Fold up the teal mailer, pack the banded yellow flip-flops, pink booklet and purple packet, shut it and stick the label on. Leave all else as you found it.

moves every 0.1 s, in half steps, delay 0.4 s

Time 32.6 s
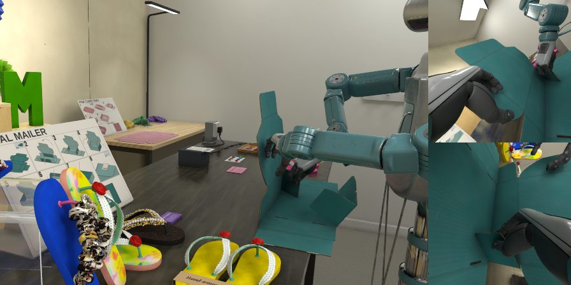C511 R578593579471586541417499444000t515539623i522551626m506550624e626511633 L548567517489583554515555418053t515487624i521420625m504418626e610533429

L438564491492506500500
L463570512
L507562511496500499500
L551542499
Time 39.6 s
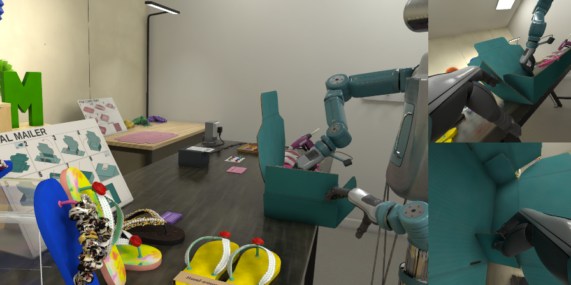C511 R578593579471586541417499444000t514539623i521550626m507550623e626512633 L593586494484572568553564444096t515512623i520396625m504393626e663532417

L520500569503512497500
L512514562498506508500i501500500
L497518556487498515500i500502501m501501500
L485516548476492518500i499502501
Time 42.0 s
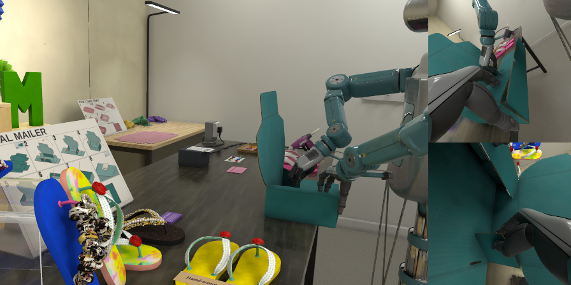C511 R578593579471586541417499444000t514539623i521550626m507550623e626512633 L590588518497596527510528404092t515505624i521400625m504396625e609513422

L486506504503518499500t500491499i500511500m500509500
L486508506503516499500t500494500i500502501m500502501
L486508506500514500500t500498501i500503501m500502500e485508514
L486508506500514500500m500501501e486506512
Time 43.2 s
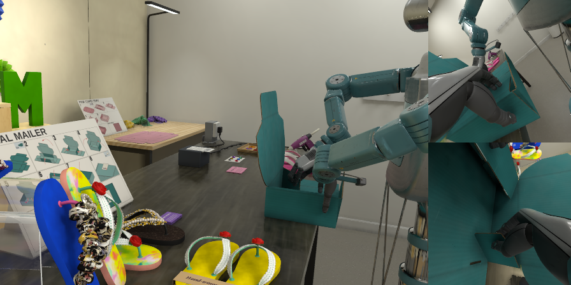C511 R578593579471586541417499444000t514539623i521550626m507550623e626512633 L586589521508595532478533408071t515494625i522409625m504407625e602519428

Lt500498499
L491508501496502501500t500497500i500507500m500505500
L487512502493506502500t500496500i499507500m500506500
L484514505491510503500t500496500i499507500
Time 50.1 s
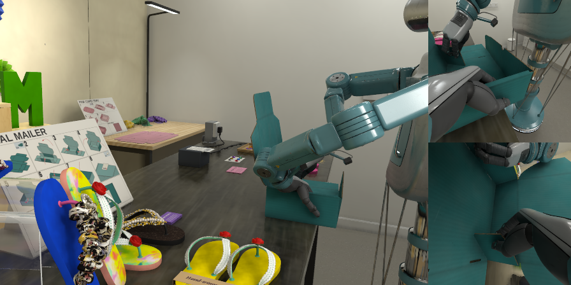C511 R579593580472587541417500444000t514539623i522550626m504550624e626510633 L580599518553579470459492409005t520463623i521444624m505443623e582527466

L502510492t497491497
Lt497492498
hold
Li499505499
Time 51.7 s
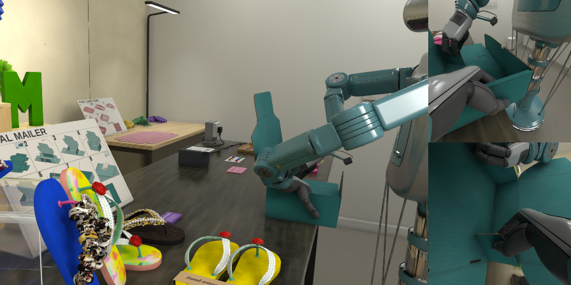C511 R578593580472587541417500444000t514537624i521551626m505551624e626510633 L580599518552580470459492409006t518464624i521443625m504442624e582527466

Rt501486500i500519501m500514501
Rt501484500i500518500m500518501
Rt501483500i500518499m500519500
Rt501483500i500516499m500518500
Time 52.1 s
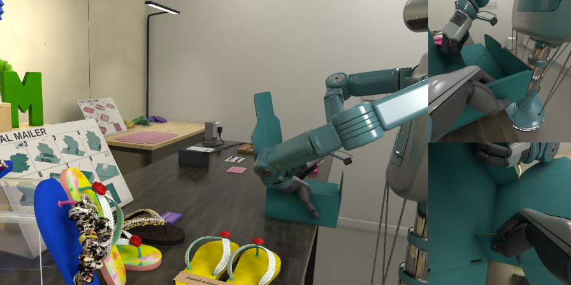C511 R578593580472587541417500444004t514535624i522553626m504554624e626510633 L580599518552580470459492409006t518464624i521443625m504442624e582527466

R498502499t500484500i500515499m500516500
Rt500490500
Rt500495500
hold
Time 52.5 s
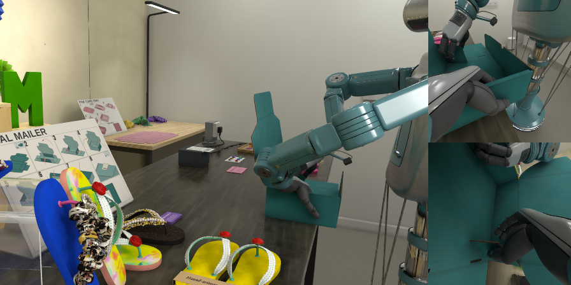C511 R578593580472587541417500444044t515516624i522576626m504575625e626510633 L580599518552580470459492409006t518464624i521443625m504442624e582527466

hold
R499500502498496499500
R505496506499490497500 Lt500492497
R513492512499482497500
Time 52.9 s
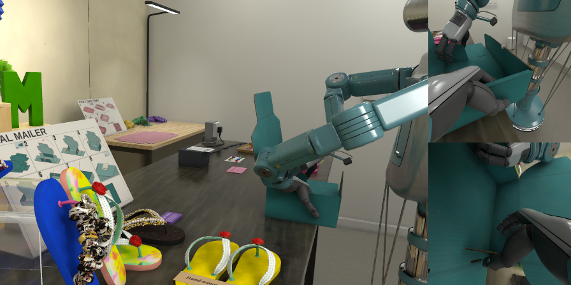C511 R578593580472587541417500444069t515503624i522588625m504588625e626510633 L580599518552580470459492409006t518464624i521443625m504442624e582527466

R519488519499472497500
R524482524497464497500t500501500e539476558
R521472525497460497500t500502500e544472560
R518460524496462499500t500502500e542456553
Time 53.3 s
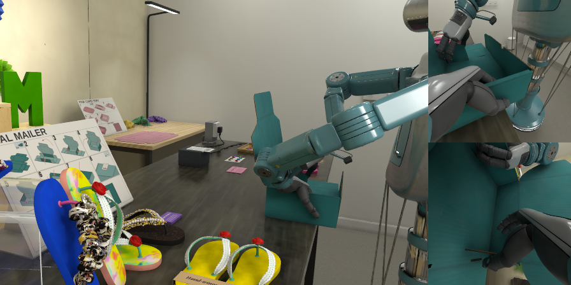C511 R580592581470587538421501438070t515503624i522588625m504588625e628508637 L580599518552580470459492409006t519464623i521443625m504442624e582527466

R516456522496466499500
R519458519490472497500
R525468514478484495500
R530476511469496492500
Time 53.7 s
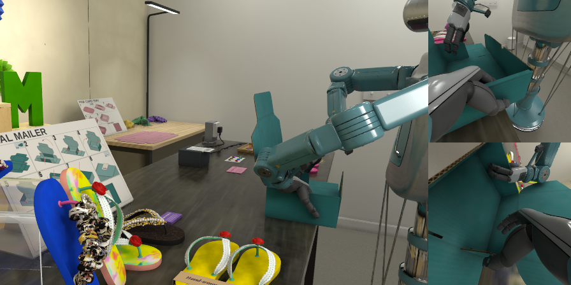C511 R585585586461589526444500417068t515505624i522588625m504588625e636501649 L580599518552580470459492409006t519464623i521444625m504442624e582527466

R532482510465500491500
R533484508463502491500
R533484508461504492500
R535484509461504492500
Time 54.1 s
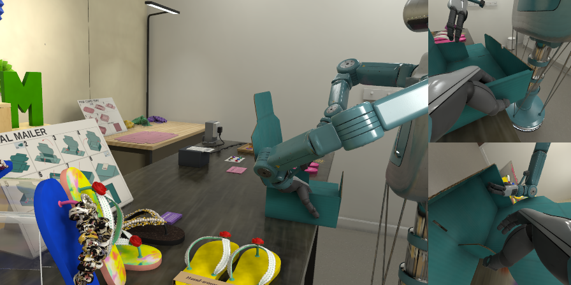C511 R590579588462592509452489413068t515505624i522588625m504588625e647496658 L580599518552580470459492409006t519464623i521444625m504442624e582527466

R535486509463502491500
R537488507464504493500
R547492504466508496500
R554496502471510499500
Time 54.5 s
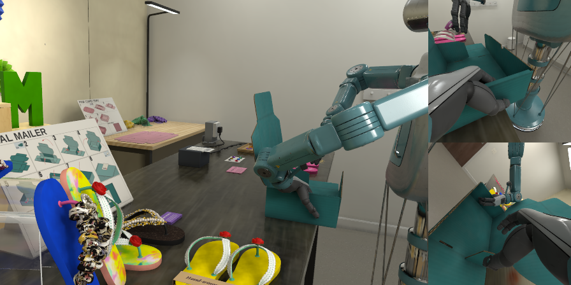C511 R599575589468593481449466421068t515505624i522588625m504588625e662502666 L580599518552580470459492409006t519464623i521444625m504442624e582527466

R548500500482510503500
R539504497492510504500
R533506495496510505500
R533506495494510505500
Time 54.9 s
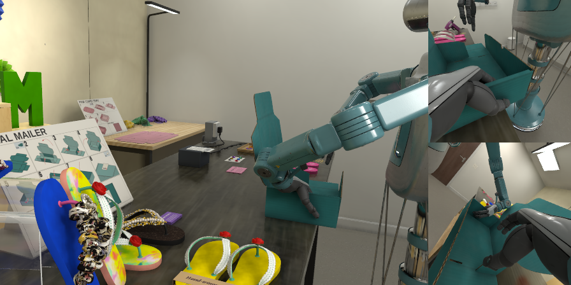C511 R608573589468588463445452432068t515505624i522588625m504588625e680510670 L580599518552580470459492409006t519464623i521444625m504442624e582527466

R534508498495510503500
R530510497495512503500
R523518499497514503500
R516528501497516503500
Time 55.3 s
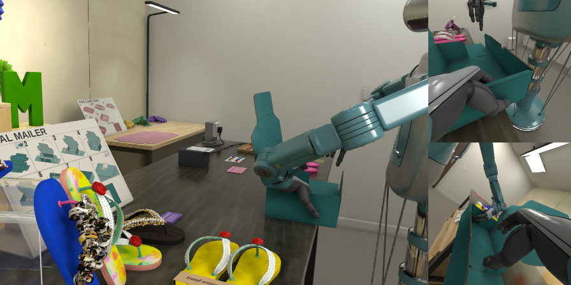C511 R616573589463584462442447439068t515505624i522588625m504588625e694519669 L580599518552580470459492409006t519464623i521444625m504442624e582527466

R513532500497518501500e549542471
R508532502497520501500 Lt501492498
R491534510499528502500
R474536515500530500500
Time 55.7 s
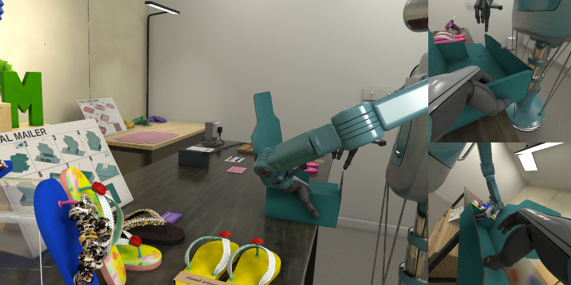C511 R622577589457583463438444446068t515505624i522588625m504588625e707527665 L580599518552580470459492409006t519464623i521444625m504442624e582527466

R449524516
R430510510503500499500
R418500494502484501500
R419498477500476500500
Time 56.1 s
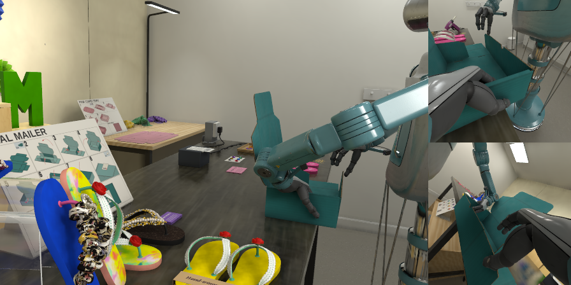C511 R619584591450582472428442460068t515505624i522588625m504588625e715537657 L580599518552580470459492409006t519464624i521444625m504442624e582527466

R428496455500472500500t499501500
R438496437500472500500
R457498422500472500500
R477500413500472500500t500502500
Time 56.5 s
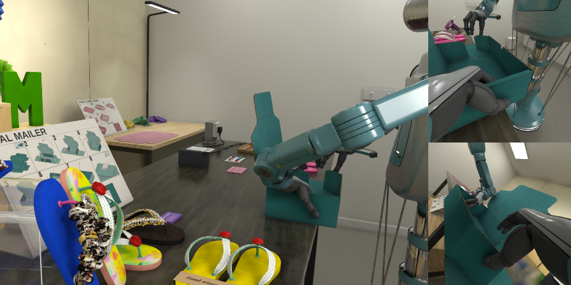C511 R603585588454582466434443452068t515504624i522588625m504588625e696538660 L580599518552580470459492409006t519464624i521443625m504442624e582527466

R502502411500472500500 L502512494
R522502415500474500500t500503501
R531502432500478500500
R529500454501484498500t501502501
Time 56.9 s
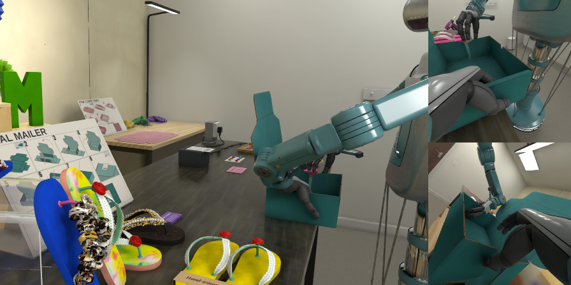C511 R596584571461582458445443439068t515505624i522588625m504588625e674537659 L580599518552580470459492409006t519464624i521444625m504442624e582527466

R507498490501494498500
R482494524498506499500
R468488557498516499500
R469480580500520500500t501497499i500503500m500503500
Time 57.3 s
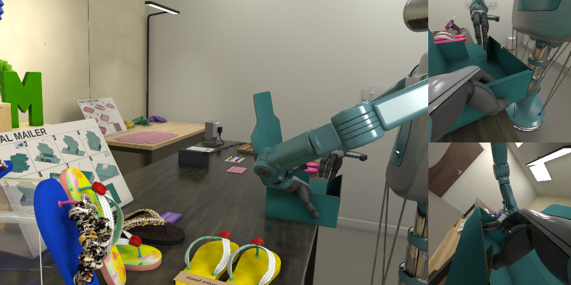C511 R602585559468582453454443432066t514506625i522588625m504588625e665537656 L580599518552580470459492409006t519464624i521444625m504442624e582527466

R494480588499522502500t501489499i500509500m500509500
R521484588496522505500t500485499i500514500m500514500
R544494583494520506500t500484498i499512500m500515500
R555500578494518506500
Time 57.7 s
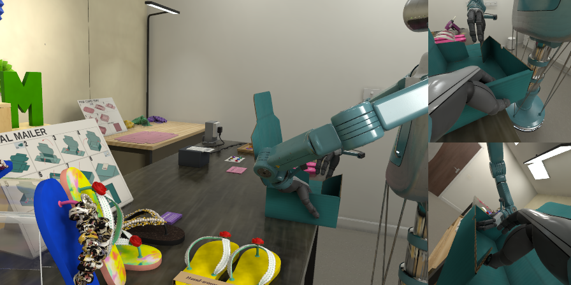C511 R597581572463582457447443438069t515505625i522589625m504589625e669534659 L580599518552580470459492409006t519464624i521444625m504442624e582527466

R559504573496516507500t500495499i500504499
R558506568495516509500e614492491
R558506568493518508500e600480489
R560508569493520508500e589470490
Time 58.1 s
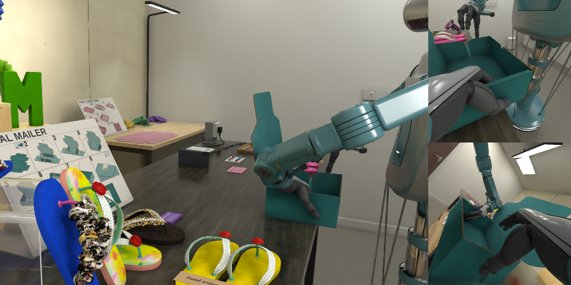C511 R605580587454579459442438447096t515489623i521604625m504605625e693534663 L580599518552580470459492409006t519464624i521444625m504442624e582527466

R563516566493520508500e577468488
R569534553495524509500e572484476
R571550541495528509500e573504462
R563552528498526508500
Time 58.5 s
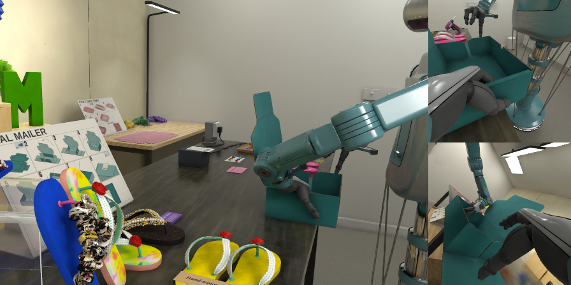C511 R618580602445574461439433457096t515487623i521604625m504606625e714529662 L580599518552580470459492409006t519464624i521444625m504442624e582527466

R547540519499520504500
R525524508
hold
hold
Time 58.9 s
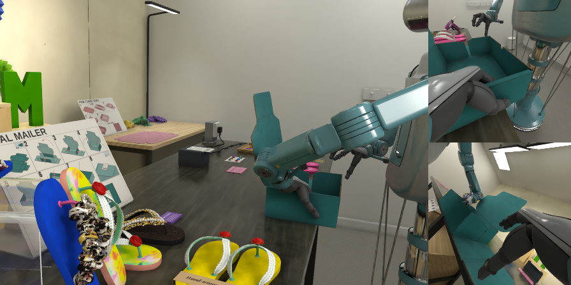C511 R633589612434569470437427472096t515487623i521604625m504606625e728528655 L580599518552580470459492409006t519464624i521444625m504442624e582527466

hold
hold
hold
hold
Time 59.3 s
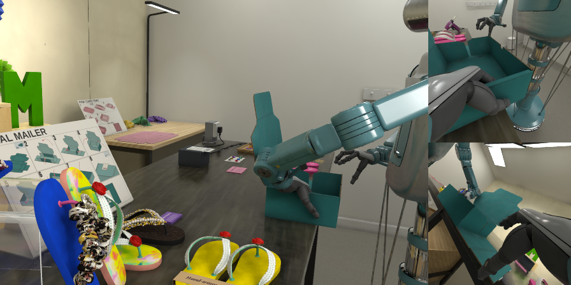C511 R635591613433569472437427474096t515487623i521604625m504606625e731529653 L580599518552580470459492409006t519464624i521444625m504442624e582527466

hold
Lt499491497
hold
R496500499
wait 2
R509520499499506504500 L502514494
R522542496498512508500 L502518494
R536568492496520511500 Lt497491497
R544590493496526513500
R540600492498526514500
R528600490498520512500
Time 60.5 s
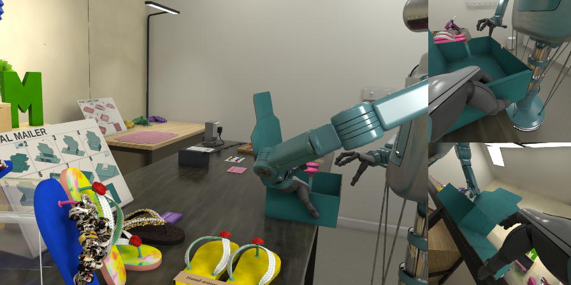C511 R638597612429565475438424478096t515487623i521604625m504606625e733533649 L580600518552580470459492409006t519464624i521444625m504442624e582527466

R505596489498512508500
R483586493499506504500
R465556500500504500500
R454526507
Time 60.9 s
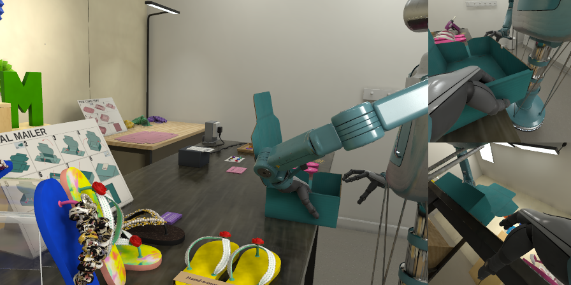C511 R646617611419557486444418490096t515487623i521604625m504606625e735549632 L580600518552580470459492409006t519464624i521444625m504442624e582527466

R451506510
R455492509
R467468505501502498500
R481446500
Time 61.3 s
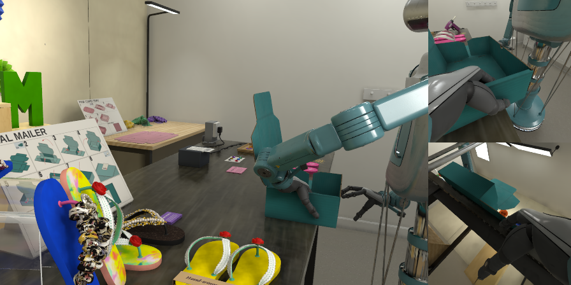C511 R640627611418555488445417492096t515487623i521604625m504606625e725560625 L580600518552580470459492409006t519464624i521444625m504442624e582527466

R491428495502500494500
R494418492501496490500t500503501i500499500m500498500
R491414481502490488500t500504501i500498500
R485414472502486488500t500509502i500495501m500497500
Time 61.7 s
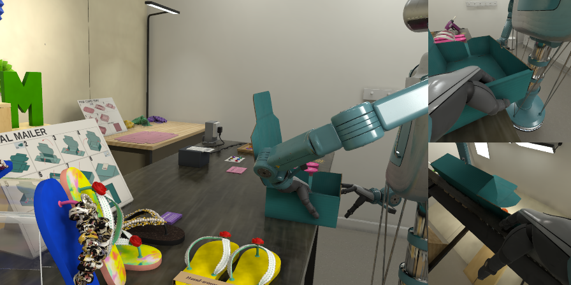C511 R633621612418556489444417492096t515487623i521604625m504606625e726558627 L580600518552580470459492409006t519464624i521444625m504442624e582527466

R481418467503484484500t500501500i500504499m500500501
R477422466505480483500t500501500i500504499m500497500
R476428463507476479500t500502501m500499500
R473436465507474477500t500509502i500498501m500497500
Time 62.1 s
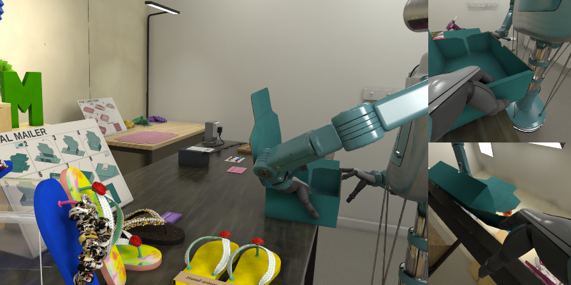C511 R631601607425565484437424486090t515494625i521596627m504603625e735547634 L580600518553580471460493409006t518464624i521443625m504442625e582527466

R471444464507470477500t500522502i500490502m500494500
R469452465508468480500t501534500i500482502m500489500
R468458467510466482500t502536497i500480502m500487500
R470464470509466484500t501522495i500487499
